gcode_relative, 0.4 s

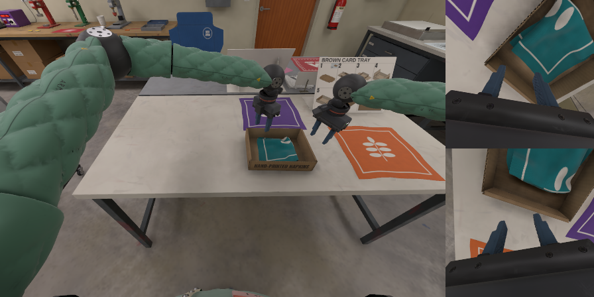R 670 -399 124, 2 5 -100, 86 52 4, 48. L 748 -179 124, -1 0 -100, -84 -54 1, 50. Base. Head 0 45. Camera 145 -6 591, 70 0 -71, 0 -100 0

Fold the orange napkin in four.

T1 G91 G1 X20.4 Y-11.1 Z-2.8 A-1.2 B0.4 C-15.7 S48.3
T2 G91 G1 X-11.4 Y31.8 Z-3.2 A0.1 B-0.5 C-16.4 S50.3
